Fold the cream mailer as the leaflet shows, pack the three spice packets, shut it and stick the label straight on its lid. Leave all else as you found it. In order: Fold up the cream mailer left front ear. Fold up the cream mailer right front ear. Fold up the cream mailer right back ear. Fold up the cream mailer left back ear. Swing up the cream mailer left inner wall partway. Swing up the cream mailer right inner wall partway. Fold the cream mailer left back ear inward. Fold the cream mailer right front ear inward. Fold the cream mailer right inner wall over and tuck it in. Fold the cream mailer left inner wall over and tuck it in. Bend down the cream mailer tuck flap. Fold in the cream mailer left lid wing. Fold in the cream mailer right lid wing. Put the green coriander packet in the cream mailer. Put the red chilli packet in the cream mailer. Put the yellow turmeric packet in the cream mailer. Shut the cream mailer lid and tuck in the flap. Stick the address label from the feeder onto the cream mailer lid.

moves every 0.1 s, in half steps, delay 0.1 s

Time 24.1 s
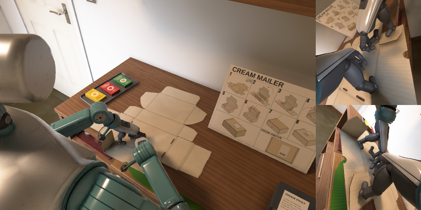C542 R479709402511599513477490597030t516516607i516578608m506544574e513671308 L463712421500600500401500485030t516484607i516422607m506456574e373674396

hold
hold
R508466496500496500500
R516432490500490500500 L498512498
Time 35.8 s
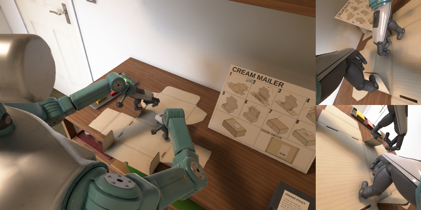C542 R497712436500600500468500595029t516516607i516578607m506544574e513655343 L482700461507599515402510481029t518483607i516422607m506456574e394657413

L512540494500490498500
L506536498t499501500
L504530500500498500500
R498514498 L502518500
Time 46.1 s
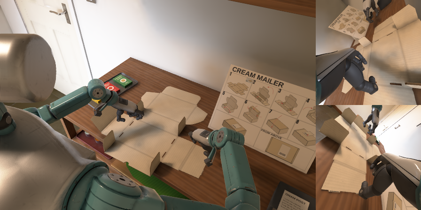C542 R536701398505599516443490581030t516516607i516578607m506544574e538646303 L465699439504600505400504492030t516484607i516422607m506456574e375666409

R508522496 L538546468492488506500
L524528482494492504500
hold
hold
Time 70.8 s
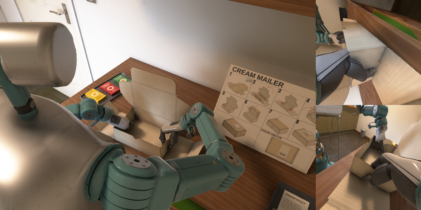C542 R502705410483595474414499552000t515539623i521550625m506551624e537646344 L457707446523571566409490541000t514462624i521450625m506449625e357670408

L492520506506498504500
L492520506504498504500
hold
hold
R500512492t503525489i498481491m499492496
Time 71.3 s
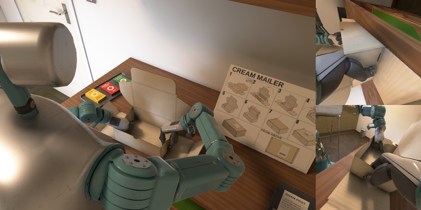C542 R502706410483595474414499552000t515539623i521550625m506551624e537646344 L457707446523570567409490541000t514462624i521450625m506449625e357670407

R500504492t501509497i499494498m499498499
R500502494t500499500i500501500m500501500
R500496498t500499500
R504476504t500499500i500501500m501502500
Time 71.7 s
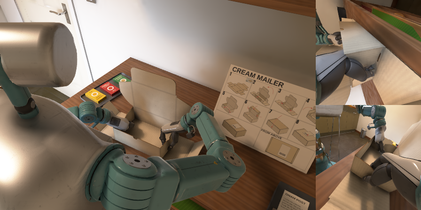C542 R502705409484595473414500551001t515537624i521553626m506552624e538646344 L457707446523570568409490541000t514462624i521450625m506449625e356670407

R508452510502500498500t501501500i500499500m501500500e516474500
R506432506518500488500t501498499i500502499m501503500e536464476
R506424492532500480500i500503499m500503500
R528432474532504484500t500491500i500514499m499509501
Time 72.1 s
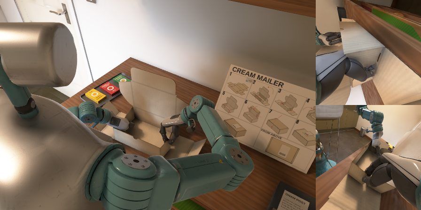C542 R503692410492599485414500551004t515535623i521554625m507555624e544639338 L457707446522570568409490541000t514462624i521450625m506450625e356670407

R556450466526506492500t500487501i500517499m498514501
R576472462516506498500t500483501i500518500m498518501
R584484462510504500500t500498500i500501500m498504500
R586494462508506502500t500497500i500501500m499503500
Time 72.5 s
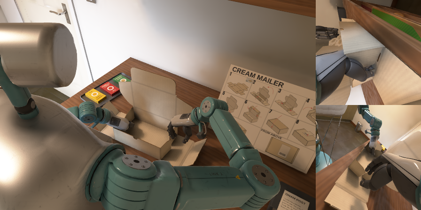C542 R518684402495600500416496554035t515521624i521572625m505571626e551634322 L457707446522570568409489541000t514462624i521451625m506450625e356670407

R582506464508506504500t500494500i500505500m500506500
R558538476508504508500t500488500i500512500m500512500
R528568490506502508500t500505500i500497500m500495500e492520486
R506570500502500506500t500514500i500488500m500487500
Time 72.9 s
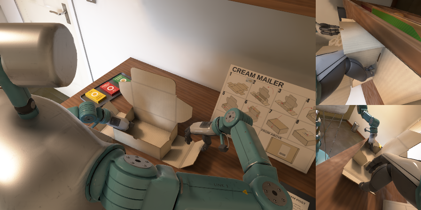C542 R530691397490599506418489557045t515516624i521577625m504576626e551636314 L457707446522570568409489541000t514462624i521450625m506450625e356670407

R498550504t500507500i500495500m500494500
R498526504500500500500t500505500i500496500m500496499
Rt500503500i500495500m500494500
Ri500495500m500495500
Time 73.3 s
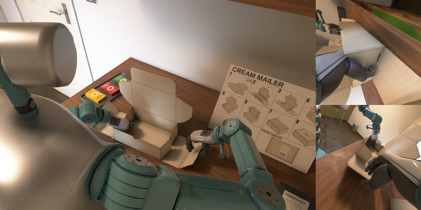C542 R530698397489599506418488557024t515527624i521567626m504565625e550638315 L457707446522570568409489541000t514462624i521451625m506450625e357670407

Rt500504500i500495500m500495500
Rt500504500i500495500m500494500
Rt500504500i500495500
Rt500505500i500494500m500494500
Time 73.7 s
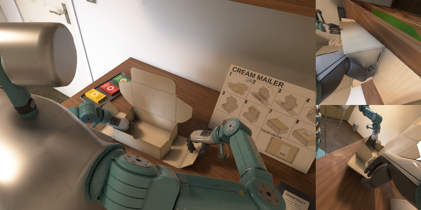C542 R530698397489599506418488557013t515531625i521560626m504558626e550638315 L457707446522570568409489541000t514462624i521451625m506450625e357670407

Rt500505500i500494500m500494500
Rt500505500i500494500m500494500
Rt499500500i500494500m500499500
Rt500505498i500497499m500497498
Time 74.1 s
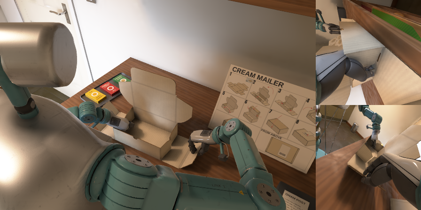C542 R530697397489599506418488556006t515533625i521554626m504555627e550638315 L457707446522570568409489541000t514462624i521451625m506450625e357670407

Rt501511496i500495497m500495497
Rt502517494i499493495m500493496
Ri499492496
Ri499493497
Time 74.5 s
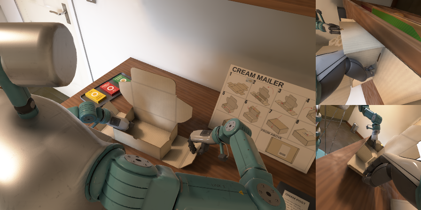C542 R529697397489599506418487556002t515537624i521552624m504555626e550638315 L457707446522570568409490541000t514462624i521450625m506450625e357670407

R502502500m501492496
hold
hold
R490480506494502492500
R478456514490502486500
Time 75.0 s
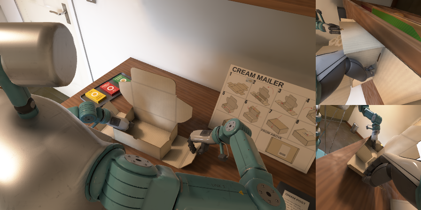C542 R529696398491599505418489557001t515537623i521552624m505555626e550638315 L457707446522570568409489541000t514462624i521451625m506450625e357670407

R470446520490500482500
R466448524490500482500
R460452526490500484500
R454456530490500484500
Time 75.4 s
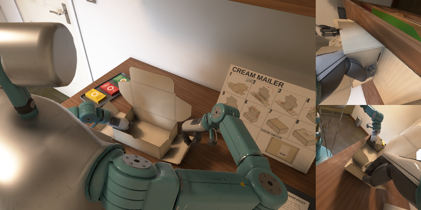C542 R522685402503600498418504557000t515539623i521552624m505554625e552633322 L457707446523570568409490541000t514462624i521450625m506450624e356670407

R450462532490500484500t501511496m500492496
R446468534490500484500
R444476534490500484500e486484568
R442482536490500484500
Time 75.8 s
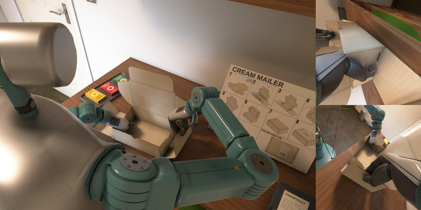C542 R513679407514599492419516556000t515539623i521552624m505554625e550631331 L457707446523570568409490541000t514462624i521451625m506450624e356670407

R442490538490500484500
R440496538492500484500
R440504538492500484500
R448508532492500488500t501507498i500494498m500494497
